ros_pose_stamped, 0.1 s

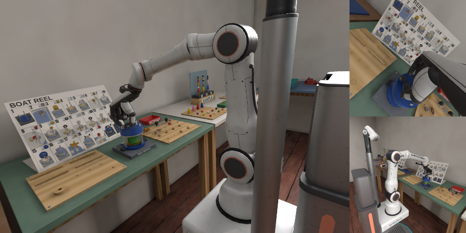R 621 74 117, -1 1 -100, 97 23 0, 10, tips 24 44 154, 25 88 156, 9 62 105, -14 57 94, -31 56 84. Base. Camera -160 534 426, 66 -69 -30, -74 -67 -8
pose: {position: {x: 0.6206, y: 0.0737, z: 0.1170}, orientation: {x: -0.622, y: -0.783, z: 0.000, w: 0.004}}
gripper: {position: 0.0096}
thumb: {thumb_x: 0.0244, thumb_y: 0.0437, thumb_z: 0.1543}
index: {index_x: 0.0249, index_y: 0.0877, index_z: 0.1560}
middle: {middle_x: 0.0090, middle_y: 0.0616, middle_z: 0.1049}
ring: {ring_x: -0.0139, ring_y: 0.0570, ring_z: 0.0939}
little: {little_x: -0.0306, little_y: 0.0555, little_z: 0.0841}
base: {forward: 0.0000, left: 0.0000, turn_left: 0.000}

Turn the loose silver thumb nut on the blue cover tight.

pose: {position: {x: 0.6202, y: 0.0863, z: 0.1171}, orientation: {x: -0.622, y: -0.783, z: -0.001, w: 0.002}}
gripper: {position: 0.0105}
index: {index_x: 0.0248, index_y: 0.0893, index_z: 0.1562}
middle: {middle_x: 0.0090, middle_y: 0.0617, middle_z: 0.1051}
ring: {ring_x: -0.0140, ring_y: 0.0569, ring_z: 0.0940}
little: {little_x: -0.0303, little_y: 0.0556, little_z: 0.0842}
